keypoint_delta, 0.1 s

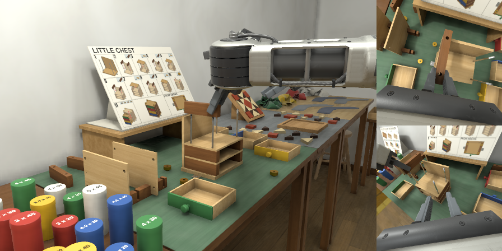R 265 143 1048, -82 58 -5, -6 0 100, 34. L 75 168 902, -38 89 27, 60 1 80, 17. Base. Camera 383, 0 23 97, 100 0 0

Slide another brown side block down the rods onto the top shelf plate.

R500500500 L500518499490500487510500514 B500500500
